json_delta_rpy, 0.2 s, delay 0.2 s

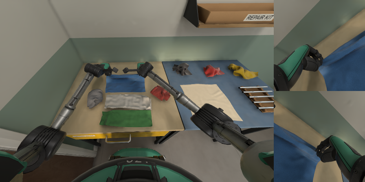R 635 -21 845, 25 1 -97, 97 4 25, 0, tips 15 46 121, 23 54 125, 5 53 124, -12 49 122, -27 51 109. L 633 203 844, 25 0 -97, -97 -3 -25, 0, tips 17 -46 121, 24 -57 125, 4 -52 123, -13 -50 122, -28 -52 110. Base. Head 0 46. Camera 127 0 1302, 61 0 -79, 0 -100 0

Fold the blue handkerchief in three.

{"right": {"position": {"x": -10.0, "y": -0.6, "z": 8.4}, "rotation": {"roll": 0.2, "pitch": -2.1, "yaw": 0.0}}, "left": {"position": {"x": -9.6, "y": -0.1, "z": 8.4}, "rotation": {"roll": 0.0, "pitch": -2.2, "yaw": 0.0}}}
